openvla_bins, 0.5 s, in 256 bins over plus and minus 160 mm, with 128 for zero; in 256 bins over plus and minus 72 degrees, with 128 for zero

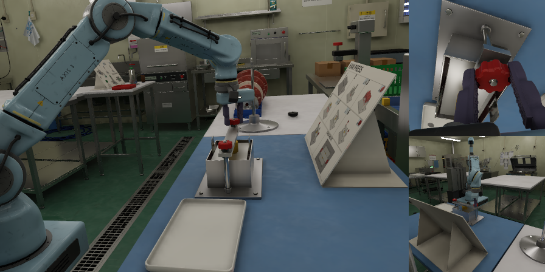R 72 -44 996, 8 96 26, 94 -16 30, 30. Camera 364, -8 -96 -27

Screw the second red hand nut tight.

131 125 139 136 228 155 77
